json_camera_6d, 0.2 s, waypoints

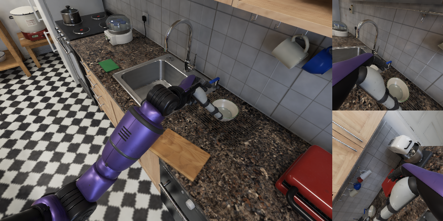R 357 300 188, -9 -64 77, 94 20 27, 168, tips 26 -18 216, 37 182 218, 7 183 219, -22 184 213, -49 181 180. L 217 -51 816, 77 36 52, 12 73 -68, 168, tips 27 17 217, 41 -180 219, 11 -182 219, -17 -70 116, -37 -68 104. Camera 693, 1 -69 -73
{"right": {"position": [0.357, 0.300, 0.188], "rotation": [0.323, -0.746, -0.582, 0.942, 0.196, 0.272], "gripper": 0.168, "thumb": [0.026, -0.018, 0.216], "index": [0.037, 0.182, 0.218], "middle": [0.007, 0.183, 0.219], "ring": [-0.022, 0.184, 0.213], "little": [-0.049, 0.181, 0.180]}, "left": {"position": [0.217, -0.051, 0.816], "rotation": [0.625, -0.583, -0.519, 0.116, 0.727, -0.677], "gripper": 0.168, "thumb": [0.027, 0.017, 0.217], "index": [0.041, -0.180, 0.219], "middle": [0.011, -0.182, 0.219], "ring": [-0.017, -0.070, 0.116], "little": [-0.037, -0.068, 0.104]}}

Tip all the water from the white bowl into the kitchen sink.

{"right": {"position": [0.357, 0.300, 0.188], "rotation": [0.323, -0.746, -0.582, 0.942, 0.196, 0.272], "gripper": 0.168, "thumb": [0.026, -0.018, 0.216], "index": [0.037, 0.182, 0.218], "middle": [0.007, 0.183, 0.219], "ring": [-0.022, 0.184, 0.213], "little": [-0.049, 0.181, 0.180]}, "left": {"position": [0.233, -0.042, 0.830], "rotation": [0.625, -0.583, -0.519, 0.116, 0.727, -0.677], "gripper": 0.154, "thumb": [0.026, 0.009, 0.218], "index": [0.042, -0.172, 0.219], "middle": [0.011, -0.170, 0.219], "ring": [-0.017, -0.070, 0.116], "little": [-0.037, -0.068, 0.104]}}
